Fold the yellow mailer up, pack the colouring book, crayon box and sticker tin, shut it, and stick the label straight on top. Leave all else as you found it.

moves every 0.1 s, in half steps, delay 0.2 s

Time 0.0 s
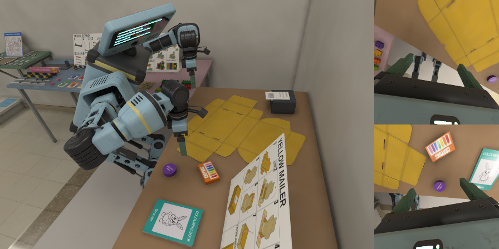C538 R481641403501600499504499400110e415605366 L492633508500600500505500400110e481593582

hold
B501501496
B504503484
B507505469
B510508455
B513510444
B516511435
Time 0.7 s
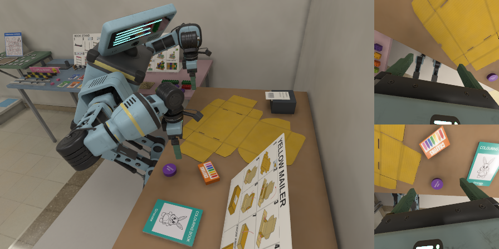C538 R475641398501600499498499400110e410605366 L494633502500600500498500400110e486593579

B517512430
B517512429
B516511432
B514510439
B512509449
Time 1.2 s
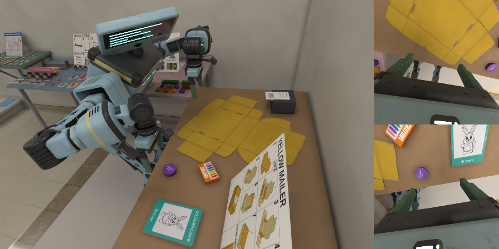C538 R453641385500600499472499404110e382605370 L497633481500600500473500404110e508593558

B509507461
B506504474
hold
hold
hold
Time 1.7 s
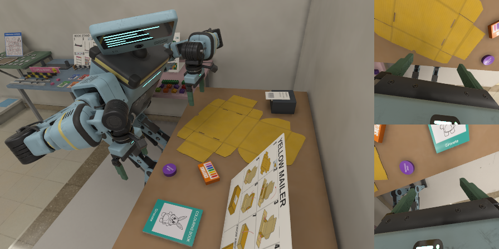C538 R438641380500600499458499409110e363605376 L497633467500600500459500409110e520593539

hold
hold
hold
hold
R501500501
R504502507503502497500
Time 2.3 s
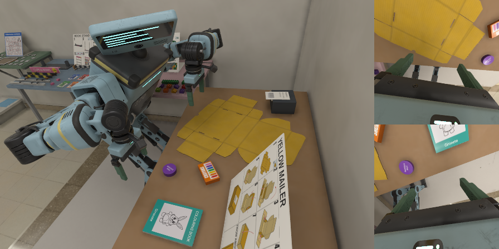C538 R438641380500600499458499409110e363605376 L496633468501600500459500409110e520593539

R510504513508504494500
R514506517513508493500e497504500
R518504524514510491500
R524504533518512490500e501506499
R528504540524516487500e501512499
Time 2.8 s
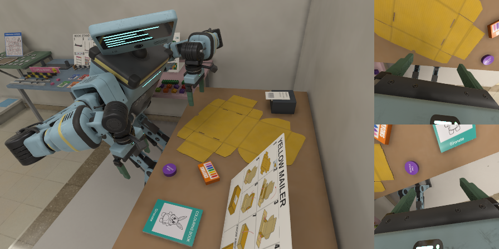C538 R440642383504600506454507411110e363606376 L496633468501600500459500409110e521593539

R533502544528520486500e499516499
R538496549534522486500e503518497
R542492557540524486500e504522496
R547486561544528487500e504522499
R550476564548530489500e504522499
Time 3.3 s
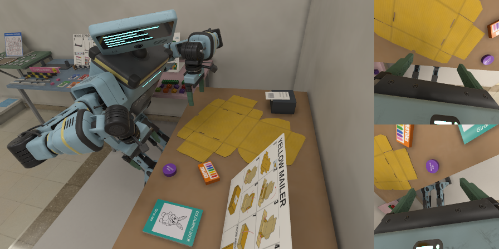C538 R449642395519594529442535426110e363608376 L496633468501600500459500409110e520593539

R551468565555532490500e507520496
R555456564562536494500e508524494
R557448559566538499500e511524494
R558436552572538501500e513520496
R559430545578538507500e516522496
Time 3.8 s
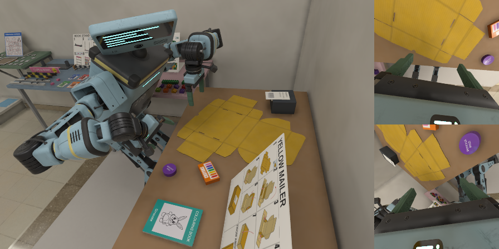C538 R463633412541567562430567474110e365615375 L496633468501600500459500409110e521593539

R561424532583536513500e518522496
R561420521589534518500e521524496
R562422508593534525500e521522496
R564426496596532531500e524522496
R565434483598528535500e523520494
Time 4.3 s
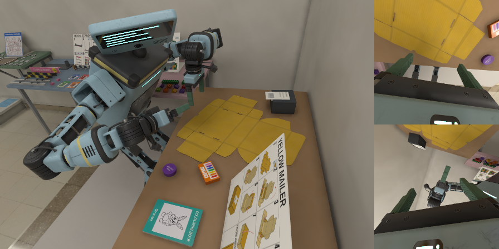C538 R479614422561517577426547548110e370621374 L496633468501600500459500409110e520593539

R566446470600526541500e530518496
R569462462602522545500e530516496
R571482457605520548500e533512496
R572506456606518552500
R572528459605516556500
